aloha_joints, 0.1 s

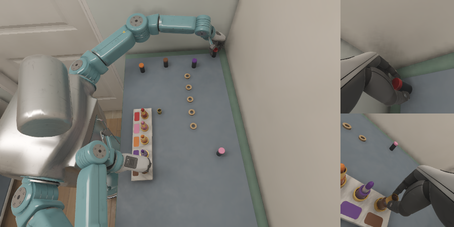R joints 130 34 -84 141 -99 98 -74, 412 -97 96, 0 0 -100, 100 0 0, 6, tips 15 32 124, 16 60 125, 7 45 63. L joints 122 54 -107 57 74 -64 46, 683 549 44, 0 0 -100, -77 -64 0, 20, tips 15 -22 125, 16 -72 126, 7 -44 74. Torso joints 149. Base. Camera 551 -204 799, -8 43 -90, 99 12 -3
[2.126, 0.951, -1.864, 0.987, 1.293, -1.119, 0.808, 0.21, 0.015, -0.022, 0.125, 0.016, -0.072, 0.126, 0.007, -0.044, 0.074, 2.260, 0.589, -1.460, 2.459, -1.723, 1.716, -1.295, 0.06, 0.015, 0.032, 0.124, 0.016, 0.060, 0.125, 0.007, 0.045, 0.063, 0.149, 0.000, 0.000, 0.000]

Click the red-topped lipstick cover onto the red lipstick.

[2.124, 0.952, -1.864, 0.988, 1.292, -1.117, 0.810, 0.12, 0.015, -0.029, 0.125, 0.016, -0.065, 0.126, 0.007, -0.044, 0.075, 2.246, 0.588, -1.474, 2.470, -1.746, 1.714, -1.283, 0.00, 0.017, 0.048, 0.119, 0.018, 0.046, 0.120, 0.007, 0.045, 0.063, 0.149, 0.000, 0.000, 0.000]
